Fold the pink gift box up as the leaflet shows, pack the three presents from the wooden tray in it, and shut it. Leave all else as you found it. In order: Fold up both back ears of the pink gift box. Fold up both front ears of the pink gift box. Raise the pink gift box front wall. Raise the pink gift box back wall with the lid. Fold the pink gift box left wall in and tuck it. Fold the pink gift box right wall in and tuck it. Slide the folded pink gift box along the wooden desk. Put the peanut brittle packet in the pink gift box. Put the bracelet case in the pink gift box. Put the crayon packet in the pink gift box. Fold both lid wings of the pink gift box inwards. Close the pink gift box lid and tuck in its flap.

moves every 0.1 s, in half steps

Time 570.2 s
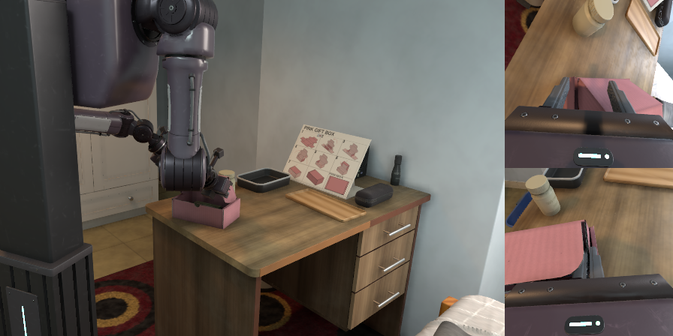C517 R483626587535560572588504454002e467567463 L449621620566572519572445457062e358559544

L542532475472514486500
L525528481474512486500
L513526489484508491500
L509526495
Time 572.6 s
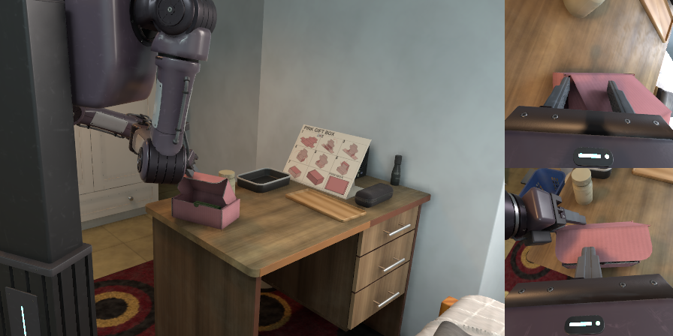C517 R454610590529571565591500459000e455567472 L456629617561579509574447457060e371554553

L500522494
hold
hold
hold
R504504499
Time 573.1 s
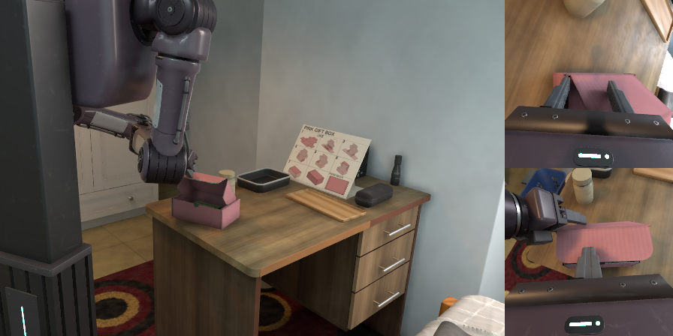C517 R454610590529570565591500459000e455567472 L456629617561579510574448457060e371554552

R506506500
R507506502
hold
hold
hold
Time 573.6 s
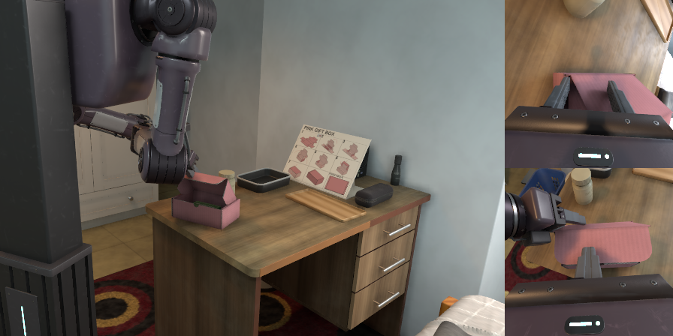C517 R455611590529571565591500459000e455567472 L456629617561579510574448457060e371554552

R500526500 L502524493503500509500
R498548501 L504526492506500517500
R499552504 L502526493506502517500
R503542509 L502526493504502511500
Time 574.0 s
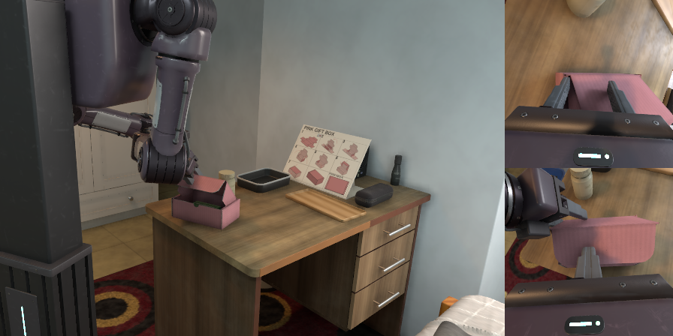C517 R454618591529570565591500459000e455567472 L457630617553584513578457455061e372554552

R506532511 L500524494503502509500
R506526511 L500524494503500508500
R506524513 L500524494502500506500
R506524513 L502524493502502506500
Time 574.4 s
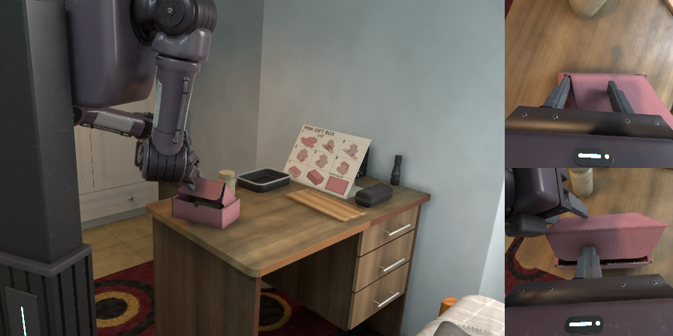C517 R455623593529570565591500459000e455567475 L457630617548586516581463454061e372554552

R505524509e509500514 L502526493501502510500
R505524509e515502514 L502528493504502513500
R505526503e518502511 L501530491506502517500
R503528497e514502504 L499530490506502519500
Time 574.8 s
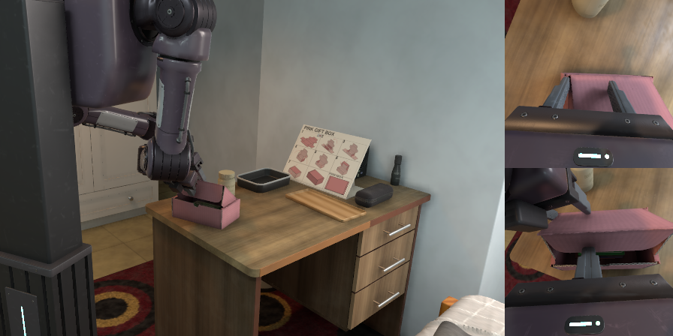C517 R455629594529571564591500459000e457567477 L458631617540590519584472453062e374553552

R499524492 L499530490506502517500
R497520491 L498528488504504511500
R498512494 L498526488501504508500
hold
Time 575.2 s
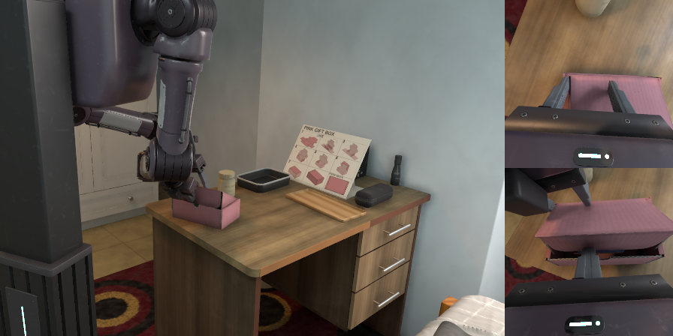C517 R455633592529571565591500459000e458567476 L458632617533592523586481453062e376553552

R503502501
hold
R502500499
R496488487 L496524489499504504500
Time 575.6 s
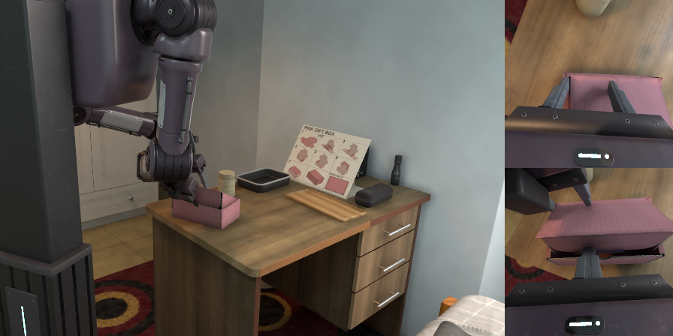C517 R454632592529571565591500459000e458567476 L458632617532592523586482453062e376553552

R494470475 L498524488503504508500
R509442476 L498524488503502508500
R528424489 L499524490501502508500
R537452523
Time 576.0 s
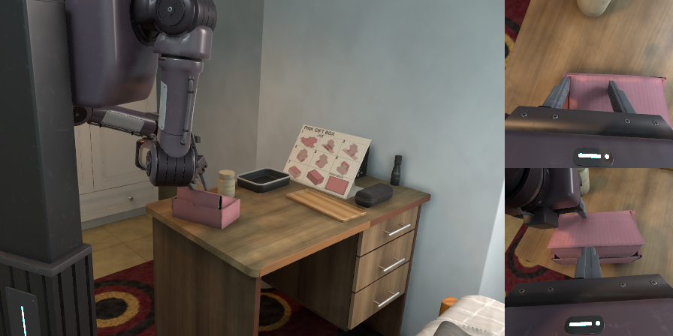C517 R457619588529570565591500459000e460567470 L458632617528593525587486452062e377553552

R536496551
R519530538
R508552510 L496522487
R496554493
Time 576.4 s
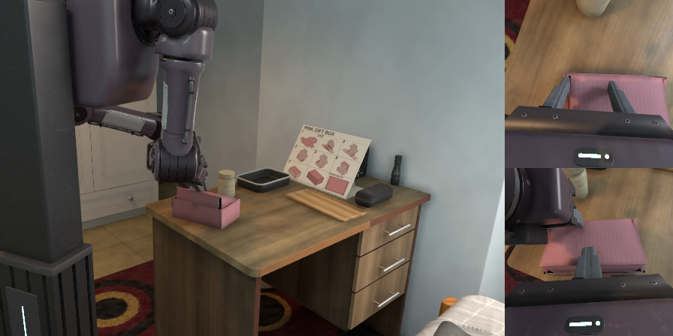C517 R461625595528570565591501459000e461567475 L458633617529593525586487451062e377552553

R492546490
R495540491
R496536493 L498518488
R498526494
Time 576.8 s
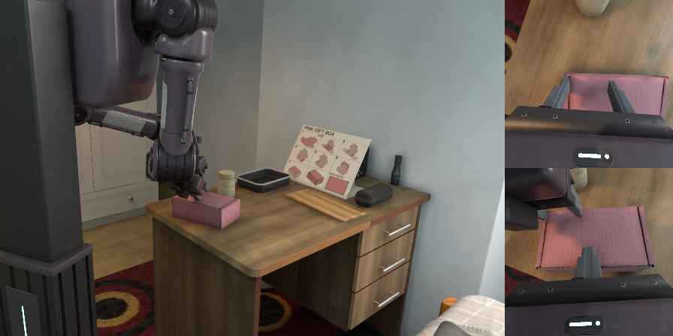C517 R460633593529570565591500459000e460567476 L458633617528593525586488450062e377552553

hold
hold
hold
R499488498
R502472493498500501540 L494514489
